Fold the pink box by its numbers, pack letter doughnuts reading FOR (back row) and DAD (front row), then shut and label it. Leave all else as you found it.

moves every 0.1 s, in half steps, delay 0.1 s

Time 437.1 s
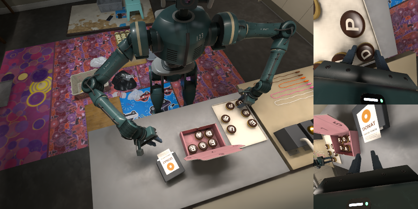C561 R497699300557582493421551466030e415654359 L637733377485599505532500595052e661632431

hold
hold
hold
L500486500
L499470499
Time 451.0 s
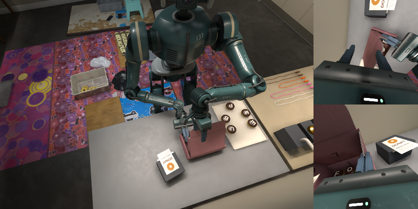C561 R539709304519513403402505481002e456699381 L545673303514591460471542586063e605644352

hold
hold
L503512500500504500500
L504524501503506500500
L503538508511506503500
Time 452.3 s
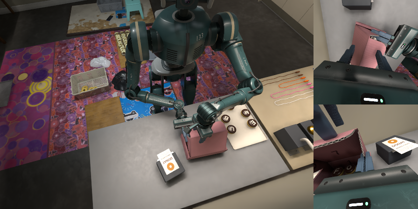C561 R539709305519512403402502481002e456699381 L547689307503599487472513595062e607652355

hold
L514508503500508497500
L526512505501514499500
L531526511507510498500
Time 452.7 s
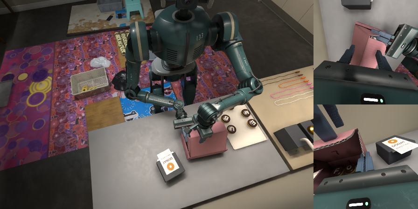C561 R539709305519512403402502481002e456699381 L548689307502599487473513596062e608652355

L533538512513504501490
L537542508514502500500
L540540502511502500481
L534534496508500500500
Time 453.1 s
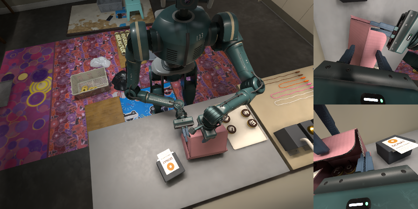C561 R539709305519513403402502481002e456699381 L554695309500600494478506597063e613655358

L522530494508500500500
L513518495
hold
R497502497503500497500 L506510503501498499495
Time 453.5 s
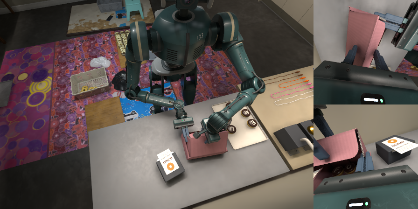C561 R539710305519513403402502481002e456699381 L558699308499600499478501598046e614656359

hold
L503510503501498499490
hold
L503508506504500498507
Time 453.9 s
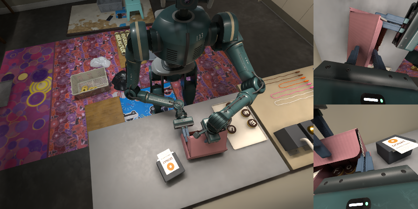C561 R539710305520513403402503480002e456699381 L558699308499600498478502598036e614656359

R496500496
hold
R500500500500500500500 L500500500500500500500
hold
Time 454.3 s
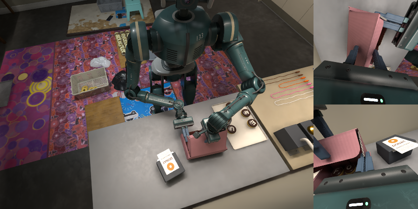C561 R539710305520513403402503480002e456699381 L559699308500600499478501598044e614656359

hold
hold
hold
R497502497503502497500 L500504497501500499500
R496502496 L501508499
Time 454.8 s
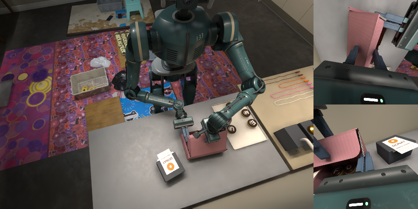C561 R539710305520513403402502480002e456699381 L559699309500600499478501598044e614656359

R496502496503502497500 L501508499
hold
R497502497503502497500
hold
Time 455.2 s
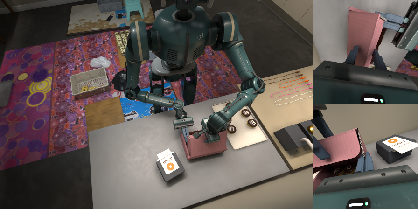C561 R539709305520513403402503481002e456699381 L558699308500600499478501598044e614656359

R500500500500500500500
hold
hold
hold
R499500499501500499515
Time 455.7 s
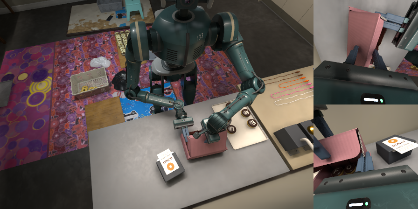C561 R539710305520513403402502481002e456699381 L558700308500600499478501598044e614656359

hold
hold
hold
hold
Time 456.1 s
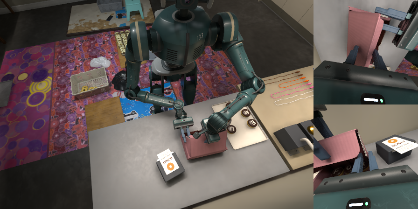C561 R539709305520513403402503481017e456699381 L558700308500600499478501598044e614656359

R500500511501502499500
R499498524501504499500
R498494534501504499500
R496492533
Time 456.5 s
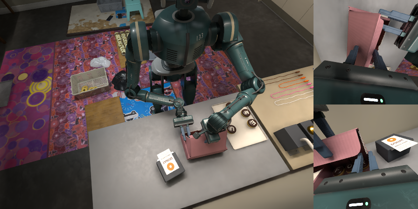C561 R538709308518514403402504482017e456700382 L558700308500600499478501598044e614656359

R478498517507480513500
R453502500516456527500e379448465
R442502489522440535500e354414438
R450500488523436536540e367392428
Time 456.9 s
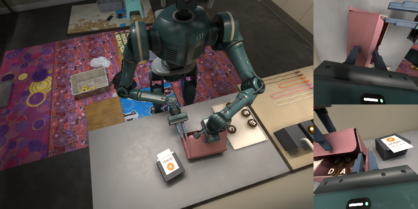C561 R532709311534525409407495463017e444696382 L559700308500600499478501598044e614656359

R466500487523438536540e401382422
R481502485522442535540e434378415
R493502482519446532533
R498502482519450529500
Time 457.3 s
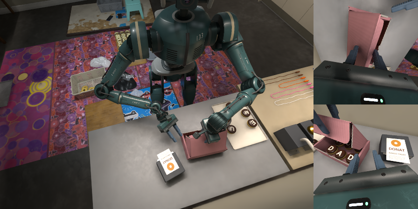C561 R526709308559549436435482426045e422672366 L559700308500600499478501598044e614656359

R502502483520452528500
R508502486518458525500
R511504488516464521500
R510506490515466519500
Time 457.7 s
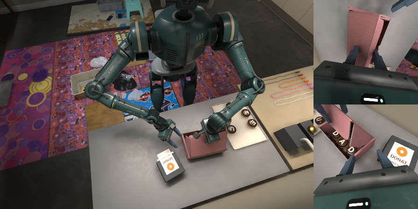C561 R527710305564567464466483407064e423650350 L559700308500600499478501598044e614656359

R510506487515464522500e548434452
R521510490516458527500e564472456
R532514492518452528500e574496460
R537522496518452525500e585514463
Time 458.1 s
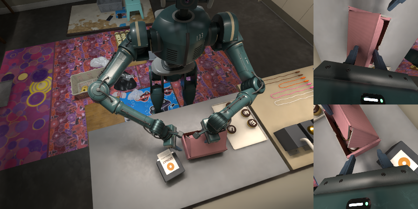C561 R530711302557581489496489401064e433638339 L559700308500600499478501598044e614656359

R535530495516458521500e586522471
R525538499512472514500e566524483
R511540500504488507500
R500536500
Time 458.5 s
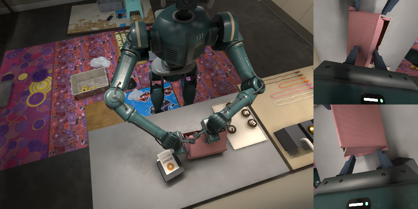C561 R536718301546588511522500402064e450642333 L559700308500600499478501598044e614656359

R499528499
R499518499
hold
hold
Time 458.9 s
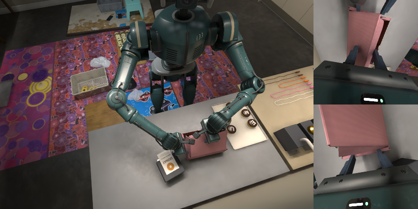C561 R536721301546588510522499402063e452644333 L559700308500600499478501598044e614656359

L500512503510498501506
L500520508514498503500
L500530511497498500500
L499540516477500495500
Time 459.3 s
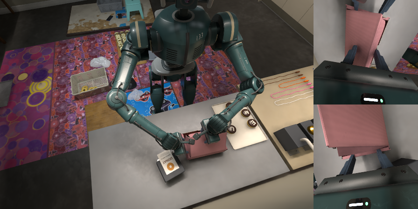C561 R536721301547588510522499402063e452644333 L558701309499600504477496597051e613657359

L498542517469500492500
L498544517472500492500
L498544517474500492500
L498544517477500495500
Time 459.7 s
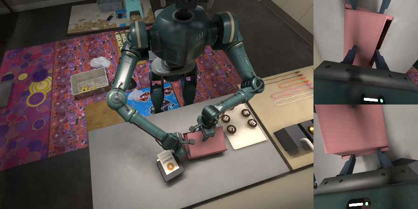C561 R536721301547588510522499402063e452644333 L558709313504598482477519596051e618662363

L497538514480500495500
L497530514486500497517
L497520514499500499500
L496516516511500503500
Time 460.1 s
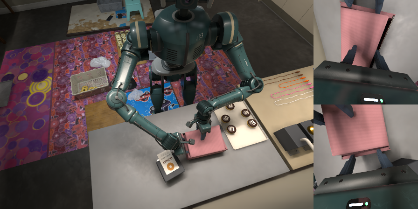C561 R536721301547588510522499402063e451644333 L557715316507594468478533592057e620666367

L497518511517500505500
L497524511518500504500
L497528511516500504500
L499530507511500503500
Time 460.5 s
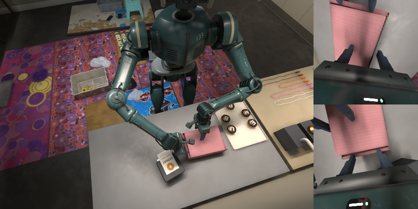C561 R536721301547588510522499402063e451644333 L556718318505597478477523595069e619667368

L499526504510500501500
L500520503
L500514503504500501500
hold
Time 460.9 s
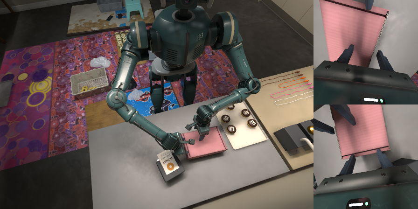C561 R536721301547588510522499402063e451644333 L556722319504598482477519596069e618668368

hold
R500490500501496501466 L500484500503500500460
R499464501497494503500 L504462501503500500460
R479446502479494502500 L524442495504500501460
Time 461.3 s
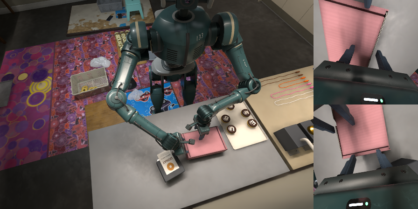C561 R536720301546588511524500403056e451644333 L556720319504598483477517596059e619668368

R453450505460496504500e432438513 L545438496507498501460
R441474504453500502500e428440520 L554452496507498501460
R443494501452502501500e441452521 L554468496507498501464
R446504501453502500500 L555476495507498501500
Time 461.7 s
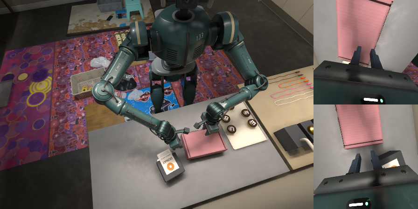C561 R527711302544589487526473407029e440633335 L565709319503599487476513596023e624662368

R449502498453502500500 L555478495507498501500
R448502494452502501500e435550545 L555478495507498501500
R447502491450502500500e431572558 L558478494507498501500
R442502486445504500500e430586574 L564474494509496503500
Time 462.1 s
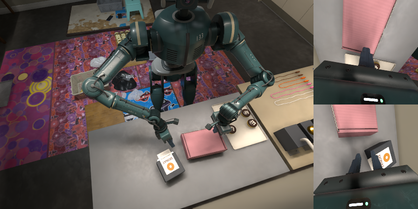C561 R516712302544579457525444421029e427635342 L577704317502600492475508596000e631659371

R439500480439504500500e438590585 L569472494509496503500
R440500482441504501500e451574580 L566472494509498503500
R447500483448504500500 L556478496507498501500
R467498488465502499500 L537486496506498500500
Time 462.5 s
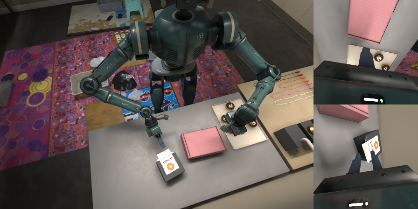C561 R503712299543555428522417449029e414651359 L591698316500600498473501596000e637654375

L516494498
hold
hold
R500502500
hold
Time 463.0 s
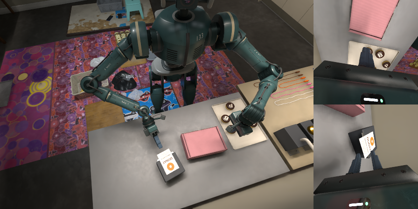C561 R500712298542547423522412458029e412655364 L594696316500600500472500596000e639653376

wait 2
R504508496490500496494
R510518490483500492500
R517528485477500486500
R519528480473500485500
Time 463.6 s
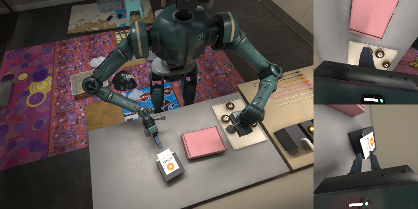C561 R501714297544541420519409464023e413659365 L594696316500600500472500596000e639653376

R519522477480500489500
R518510473489500495500
R514502474
R511502483
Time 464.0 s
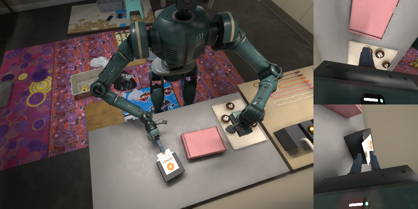C561 R505718292546526415512403477023e419668366 L594696316500600500472500596000e639653376

R505498489
hold
hold
R500500500500500500476
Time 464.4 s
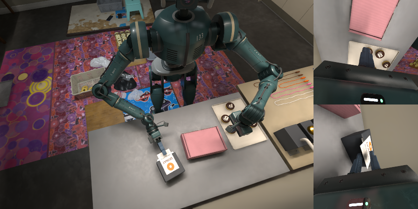C561 R507718289546526415512403477023e421669364 L594696316500600500472500596000e639653376

hold
hold
hold
hold
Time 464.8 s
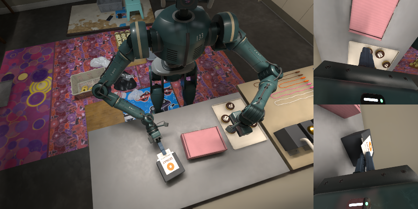C561 R507718289546525415512403478003e421669364 L594696316500600500472500596000e639653376

hold
hold
hold
R496504507
R492492514
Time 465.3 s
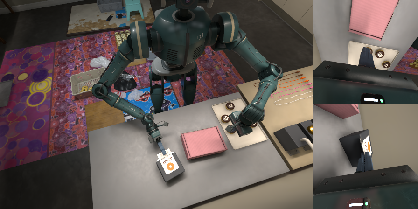C561 R507717289546524415512403479000e420669364 L594696316500600500472500596000e639653376

R485464530506500503500
R480436541507500504500e458448507
R488422544509502503500e462444502
R505426547509504503500
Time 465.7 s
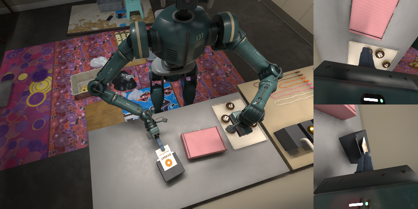C561 R504710294546527416513404476000e415663366 L594696316500600500472500596000e639653376

R543454544504506501500
R579482536501510501500
R598500533500512500500
R600500532499512501500e597566460
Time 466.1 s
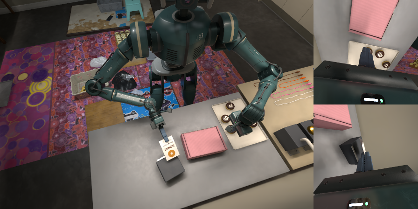C561 R512700303542531415513405471000e417663362 L594696316500600500472500596000e639653376

R598502533499512501500e605562465
R598500533500512500500e611558473
R597502535500512500500e614554485
R598500536500512500500e620548493
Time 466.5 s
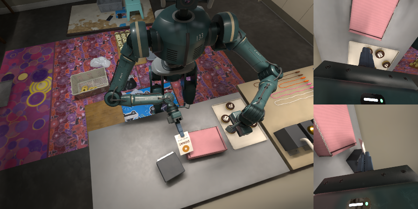C561 R533700310534531411511405471000e439676355 L594696316500600500472500596000e639653376

R597500535500510500500e620540502
R596500533500510500500e619532509
R578500528500510500500e599520512
R560498521500508500500
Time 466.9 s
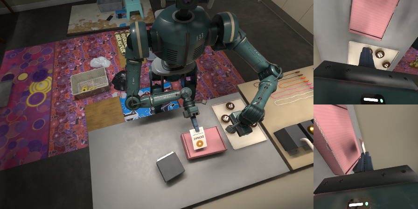C561 R554700317526531409508405470000e465685355 L594697316500600500472500596000e639653376

R531500511
R510500504
hold
R500500500
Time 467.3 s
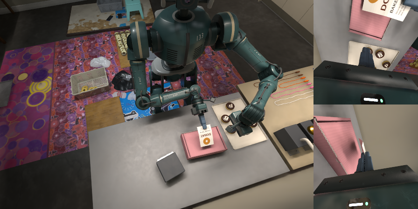C561 R562699320522531408507405470000e475687357 L594696316500600500472500596000e639653376

hold
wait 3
R500510500
R501520499
R500532497
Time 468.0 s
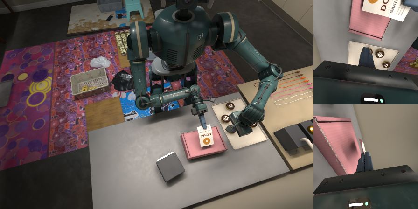C561 R562700320523531408507405470000e475687357 L594696316500600500472500596000e639653376

R501538499 L496502499
R501542499 L479508488
R501542499 L457518476500502500500
R501542499 L433526460500504500500
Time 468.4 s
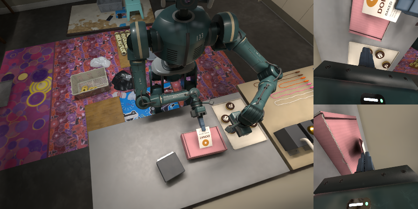C561 R562707320523531408507405470000e475688359 L593697315500600500472500596000e638653375

R501540499 L417532451
R501534499 L408534445500504500500
R500526500 L411540448e417506448
R500514500 L424554455497502500500
